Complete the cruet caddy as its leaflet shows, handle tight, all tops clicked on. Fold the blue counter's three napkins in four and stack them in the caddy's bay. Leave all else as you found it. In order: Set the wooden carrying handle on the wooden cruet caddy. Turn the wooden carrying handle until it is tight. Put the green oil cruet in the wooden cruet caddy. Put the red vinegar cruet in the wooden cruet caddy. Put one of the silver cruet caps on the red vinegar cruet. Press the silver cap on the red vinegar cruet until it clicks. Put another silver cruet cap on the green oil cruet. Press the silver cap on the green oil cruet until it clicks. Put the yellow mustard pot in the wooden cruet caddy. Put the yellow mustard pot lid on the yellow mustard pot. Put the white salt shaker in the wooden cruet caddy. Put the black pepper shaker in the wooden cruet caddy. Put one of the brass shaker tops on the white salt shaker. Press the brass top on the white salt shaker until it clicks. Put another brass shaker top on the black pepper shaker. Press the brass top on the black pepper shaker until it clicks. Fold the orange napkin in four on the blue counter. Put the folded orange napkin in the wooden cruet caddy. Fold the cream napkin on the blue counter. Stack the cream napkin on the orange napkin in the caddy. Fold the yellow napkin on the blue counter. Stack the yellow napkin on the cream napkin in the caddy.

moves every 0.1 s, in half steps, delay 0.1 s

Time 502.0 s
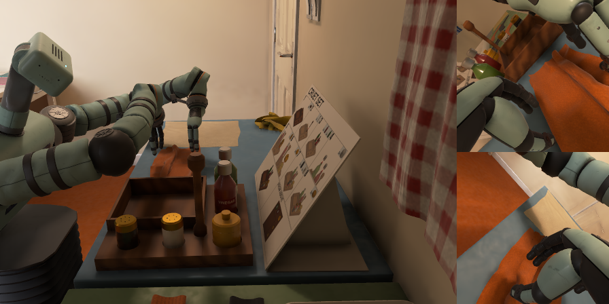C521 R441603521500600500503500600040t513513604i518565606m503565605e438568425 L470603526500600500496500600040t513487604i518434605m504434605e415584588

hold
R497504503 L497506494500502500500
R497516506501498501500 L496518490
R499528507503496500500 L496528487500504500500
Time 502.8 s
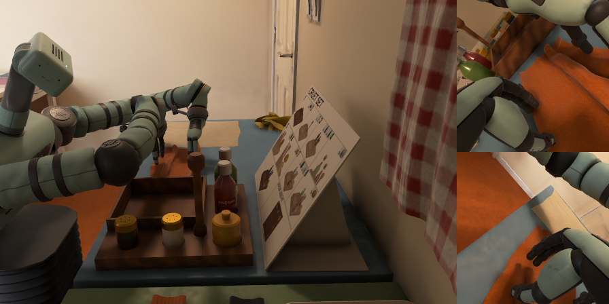C521 R441613524500600501500499600040t513513604i518565606m503565605e439575427 L469613524500600499500501600040t513487604i518434605m504434605e415590588

R497514497 L497512497
R497510497 L499510499
R499506499e500504500 L499508499
R499502499
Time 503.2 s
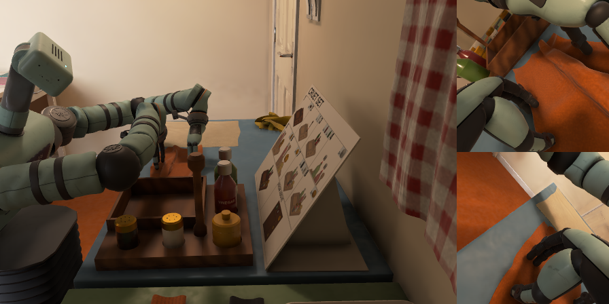C521 R441616524500600501500499600040t513513604i518565606m503565605e439576427 L469616524500600499500501600040t513487604i518435605m504435605e415591588

Lm500500501
hold
Lm500499501
Rt500503501i500497500m500497500 Lt500497500i500502500m500502500
Rt500505500i500494500m500495500 Lt500495500i500505500m500505500
Rm500495500
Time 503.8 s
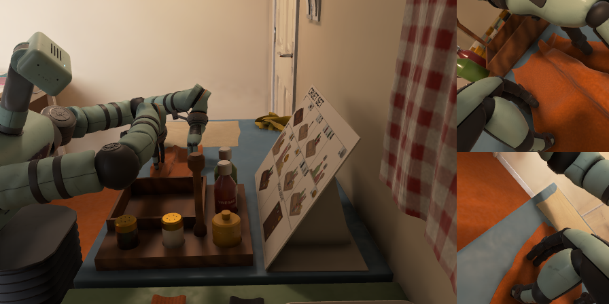C521 R441616524500600501500499600037t513514605i518563606m504563605e439576427 L469616524500600499500501600037t512486604i518436605m503436605e415591588

Rt500505500i500494500m500495500 Li500504500m500505500
Rt500505500i500494500m500495500 Lt500496500i500504500m500505500
Ri500494500m500495500 Lt500496500i500504500m500505500
Rt500505500i500494500m500495500 Lt500496500i500504500m500505500
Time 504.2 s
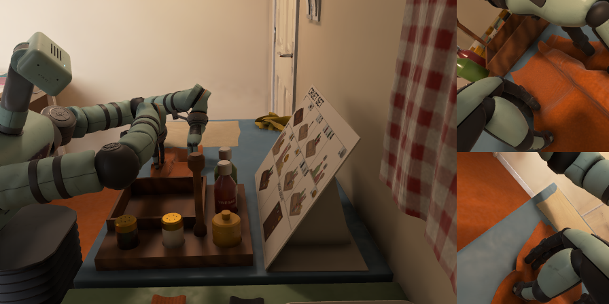C521 R441616524500600501500499600026t512518605i518556606m504557605e439576427 L469616524500600499500501600029t512483604i518442605m503442605e415591588

Rt500505500i500493500m500495500 Lt500495500i500504500m500505500
Rt500505500i500493500m500495500 Li500504500m500505500
Rt500505500i500493500m500495500 Lt501495500i500504500m500505500
Rt500506500i500493500m500495500 Lt501495500i500504500m500505500
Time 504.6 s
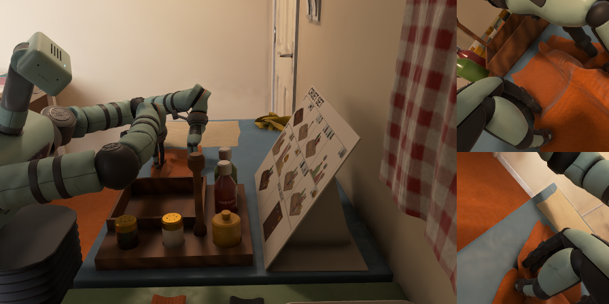C521 R441616524500600501500499600015t512522605i518549606m504551605e439576427 L469616524500600499500501600021t512481605i518446605m503448605e415591588

Rt500506500i500493499m500495500 L499502499t501495500i500504500m500506500
Rt500506500i500492498m500494500 Lt500494500i500504500m500506500
Rt500506500i500493498m500494500 Lt500494500i500505500m500506500
Rt500506500m500494500 Lt500493500i500505500m500506499
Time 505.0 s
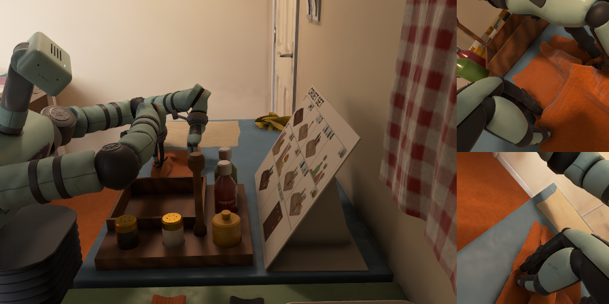C521 R441616524500600501500499600003t512528605i518541605m504545606e439576427 L469616524500600499500501600013t512477605i518451605m503454606e415591588

Rt501507500m500494500 Lt500493499i500505500m500506499
Rt501505499i500498500m500498499 Lt501493500i500506500m500506500
Rt502514496i499493497m500495497 Lt501493500i500506500m500505500
Rt502522492i498488494m501492495 Lt501493500i500507499
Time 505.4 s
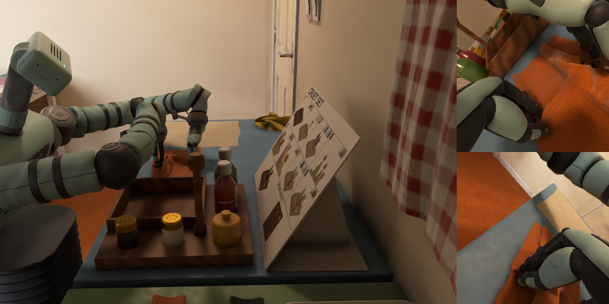C521 R441616524500600501500499600000t512529606i518540605m503543606e439576427 L469616524500600499500501600003t512473605i518455606m503460606e415591588

Rt503526489i497485493m501490495 Lt501493498i499506498
Lt502484495i498511496m501505497
Lt503477491i497515493m501508495
Lt503475490i498516492m501508495
